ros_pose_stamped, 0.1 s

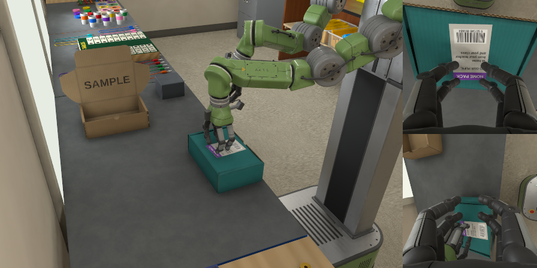R 498 -132 948, 39 -17 -91, -92 3 -39, 30, tips 18 -23 146, 18 23 147, -18 23 146, -18 -23 147. L 570 13 860, 0 0 -100, -8 100 0, 40, tips 18 28 147, 18 -28 147, -18 -27 146, -18 28 146. Base. Camera 1009 888 1534, -33 -77 -55, -92 40 0
right_pose: {position: {x: 0.4982, y: -0.1321, z: 0.9481}, orientation: {x: -0.669, y: 0.712, z: -0.197, w: 0.086}}
right_gripper: {position: 0.0304}
right_thumb: {thumb_x: 0.0184, thumb_y: -0.0230, thumb_z: 0.1464}
right_index: {index_x: 0.0184, index_y: 0.0234, index_z: 0.1465}
right_middle: {middle_x: -0.0184, middle_y: 0.0229, middle_z: 0.1463}
right_ring: {ring_x: -0.0184, ring_y: -0.0228, ring_z: 0.1466}
left_pose: {position: {x: 0.5701, y: 0.0132, z: 0.8601}, orientation: {x: 0.042, y: -0.999, z: 0.000, w: 0.001}}
left_gripper: {position: 0.0399}
left_thumb: {thumb_x: 0.0185, thumb_y: 0.0276, thumb_z: 0.1465}
left_index: {index_x: 0.0184, index_y: -0.0282, index_z: 0.1468}
left_middle: {middle_x: -0.0184, middle_y: -0.0274, middle_z: 0.1462}
left_ring: {ring_x: -0.0184, ring_y: 0.0275, ring_z: 0.1462}
base: {forward: 0.0000, left: 0.0000, turn_left: 0.000}

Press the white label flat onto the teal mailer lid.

right_pose: {position: {x: 0.4979, y: -0.1318, z: 0.9483}, orientation: {x: -0.669, y: 0.712, z: -0.197, w: 0.085}}
right_gripper: {position: 0.0309}
right_thumb: {thumb_x: 0.0184, thumb_y: -0.0225, thumb_z: 0.1459}
right_index: {index_x: 0.0184, index_y: 0.0233, index_z: 0.1466}
right_middle: {middle_x: -0.0184, middle_y: 0.0223, middle_z: 0.1467}
right_ring: {ring_x: -0.0184, ring_y: -0.0228, ring_z: 0.1467}
left_pose: {position: {x: 0.5697, y: 0.0132, z: 0.8467}, orientation: {x: 0.043, y: -0.999, z: 0.001, w: 0.000}}
left_gripper: {position: 0.0397}
left_thumb: {thumb_x: 0.0185, thumb_y: 0.0275, thumb_z: 0.1465}
left_index: {index_x: 0.0184, index_y: -0.0276, index_z: 0.1467}
left_middle: {middle_x: -0.0184, middle_y: -0.0275, middle_z: 0.1461}
left_ring: {ring_x: -0.0184, ring_y: 0.0276, ring_z: 0.1461}
base: {forward: 0.0001, left: -0.0001, turn_left: 0.000}
